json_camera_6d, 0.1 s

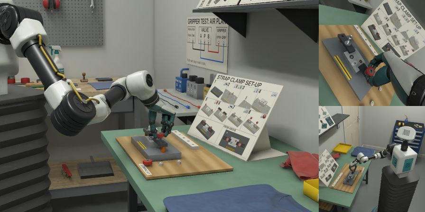R 2 99 1505, -1 98 20, 74 -13 67, 23, tips 16 27 124, 24 66 125, 6 66 125, -10 43 56, -22 42 51. Base. Camera 481, 0 -98 -19
{"arm": {"position": [0.002, 0.099, 1.505], "rotation": [-0.677, -0.151, 0.720, 0.736, -0.127, 0.665], "gripper": 0.023, "thumb": [0.016, 0.027, 0.124], "index": [0.024, 0.066, 0.125], "middle": [0.006, 0.066, 0.125], "ring": [-0.010, 0.043, 0.056], "little": [-0.022, 0.042, 0.051]}, "base": [0.000, 0.000, 0.000]}

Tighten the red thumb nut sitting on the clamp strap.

{"arm": {"position": [0.003, 0.098, 1.505], "rotation": [-0.269, -0.183, 0.946, 0.963, -0.051, 0.265], "gripper": 0.009, "thumb": [0.017, 0.039, 0.121], "index": [0.023, 0.059, 0.124], "middle": [0.006, 0.059, 0.123], "ring": [-0.011, 0.043, 0.056], "little": [-0.021, 0.041, 0.052]}, "base": [0.000, 0.000, 0.000]}
